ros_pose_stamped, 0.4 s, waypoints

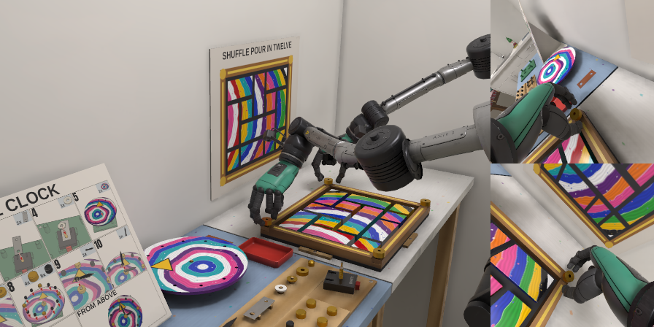R 591 -217 50, 3 1 -100, 98 19 3, 35, tips 15 21 124, 24 72 126, 6 72 125, -10 40 66, -21 40 60. L 598 123 49, 1 3 -100, -22 -98 -3, 35, tips 15 -22 124, 24 -72 125, 6 -72 125, -10 -40 67, -21 -39 60. Base. Camera 7 1138 574, 51 -80 -32, -84 -55 1
right_pose: {position: {x: 0.5912, y: -0.2171, z: 0.0502}, orientation: {x: 0.636, y: 0.771, z: 0.012, w: 0.008}}
right_gripper: {position: 0.0353}
right_thumb: {thumb_x: 0.0150, thumb_y: 0.0213, thumb_z: 0.1245}
right_index: {index_x: 0.0239, index_y: 0.0716, index_z: 0.1258}
right_middle: {middle_x: 0.0062, middle_y: 0.0716, middle_z: 0.1253}
right_ring: {ring_x: -0.0102, ring_y: 0.0401, ring_z: 0.0657}
right_little: {little_x: -0.0212, little_y: 0.0396, little_z: 0.0596}
left_pose: {position: {x: 0.5982, y: 0.1231, z: 0.0493}, orientation: {x: -0.994, y: 0.110, z: -0.002, w: 0.015}}
left_gripper: {position: 0.0350}
left_thumb: {thumb_x: 0.0152, thumb_y: -0.0217, thumb_z: 0.1241}
left_index: {index_x: 0.0236, index_y: -0.0718, index_z: 0.1252}
left_middle: {middle_x: 0.0059, middle_y: -0.0716, middle_z: 0.1251}
left_ring: {ring_x: -0.0098, ring_y: -0.0402, ring_z: 0.0665}
left_little: {little_x: -0.0214, little_y: -0.0394, little_z: 0.0596}
base: {forward: 0.0000, left: 0.0000, turn_left: 0.000}

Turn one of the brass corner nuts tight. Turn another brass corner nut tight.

right_pose: {position: {x: 0.5915, y: -0.2168, z: 0.0461}, orientation: {x: 0.636, y: 0.771, z: 0.013, w: 0.008}}
right_thumb: {thumb_x: 0.0151, thumb_y: 0.0214, thumb_z: 0.1245}
right_ring: {ring_x: -0.0102, ring_y: 0.0400, ring_z: 0.0657}
right_little: {little_x: -0.0209, little_y: 0.0396, little_z: 0.0597}
left_pose: {position: {x: 0.5981, y: 0.1217, z: 0.0456}, orientation: {x: -0.994, y: 0.110, z: -0.005, w: 0.012}}
left_gripper: {position: 0.0351}
left_thumb: {thumb_x: 0.0153, thumb_y: -0.0212, thumb_z: 0.1243}
left_index: {index_x: 0.0237, index_y: -0.0713, index_z: 0.1253}
left_middle: {middle_x: 0.0059, middle_y: -0.0714, middle_z: 0.1252}
left_ring: {ring_x: -0.0099, ring_y: -0.0406, ring_z: 0.0664}
left_little: {little_x: -0.0210, little_y: -0.0396, little_z: 0.0597}
base: {forward: 0.0001, left: 0.0001, turn_left: 0.000}
